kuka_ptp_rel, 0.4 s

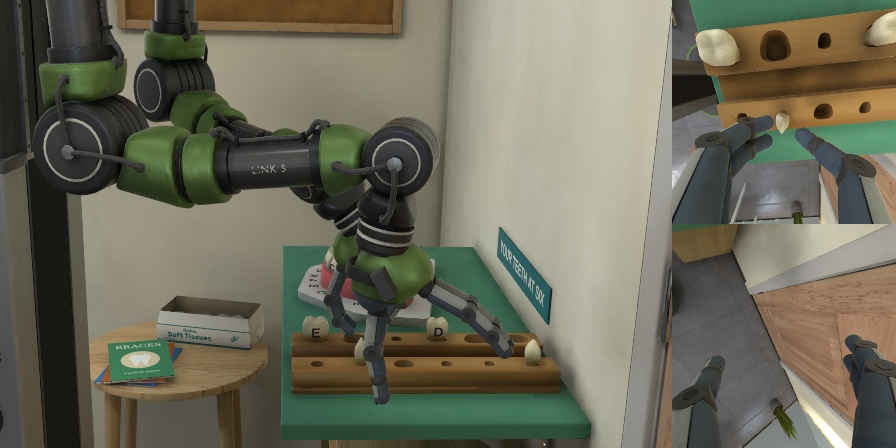R joints 6 -4 101 0 -107 0, 488 -264 169, 50 -5 -87, 86 -9 50, 126, tips 0 -75 146, 12 74 147, -12 74 147. L joints -39 -12 96 -29 -55 -131, 382 32 95, 0 1 -100, 100 -3 0, 23, tips 0 21 145, 12 -20 146, -12 -19 147. Torso joints 845. Base. Camera 473 -1195 581, -10 96 -27, 99 11 2

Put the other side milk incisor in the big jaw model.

L: PTP_REL {A1 0.04, A2 1.01, A3 -5.48, A4 -1.75, A5 3.87, A6 2.83}
L: GRIP(15.7)
L: SET_thumb({thumb_x 0.0, thumb_y -4.1, thumb_z 0.0})
L: SET_index({index_x 0.0, index_y 3.9, index_z 0.0})
L: SET_middle({middle_x 0.0, middle_y 5.5, middle_z 0.0})
